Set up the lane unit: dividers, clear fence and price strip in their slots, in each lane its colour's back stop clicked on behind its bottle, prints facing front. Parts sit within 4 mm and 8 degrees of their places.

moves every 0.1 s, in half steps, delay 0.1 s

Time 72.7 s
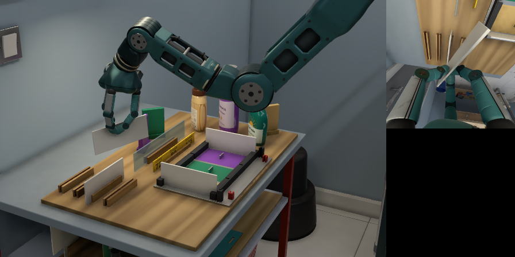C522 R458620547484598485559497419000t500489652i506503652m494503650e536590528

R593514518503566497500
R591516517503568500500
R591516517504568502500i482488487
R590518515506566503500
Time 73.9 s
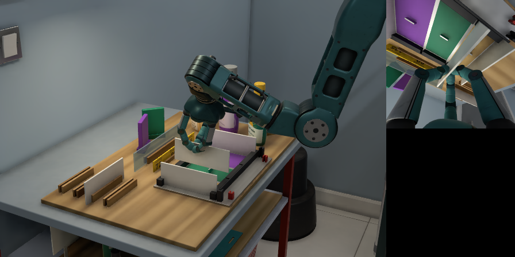C522 R502637556478596517453505412000t500489652i506503652m494503650e568606520

Ri482488487
R500500500i482488487
Ri482488487
R500504500501500501500i482488487
R499508501503500506500i483488487
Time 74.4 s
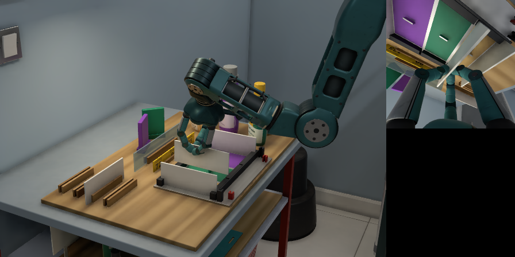C522 R502638556478596517453505412000t500489652i506503652m494503650e568606520

R501508501504500507500i483488487
R503506500503500506500i483488487m520488484
R501508499501500504500i483488487
R503510497i483488488
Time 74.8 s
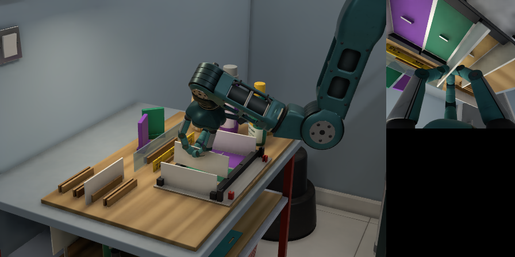C522 R502639556474595519453505412000t500489652i506503652m494503650e571607519

R507510496i483488488m520488484
R507508496i483488488m520488484
R504508496499500499500i483488488m520488484
R501508499497500494500i483488488m520488484
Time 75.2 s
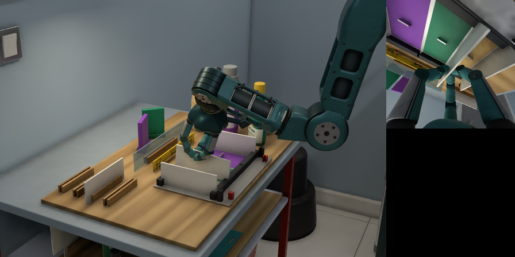C522 R503642556473594519453505412000t500489652i506503652m494503650e573607518

R499512501496500493500i483489488m520488484
R497514503496500493500i483489488m520488484
R497512503497500494500i483489488m520488484
R497510503499500496500i483489488m520488484
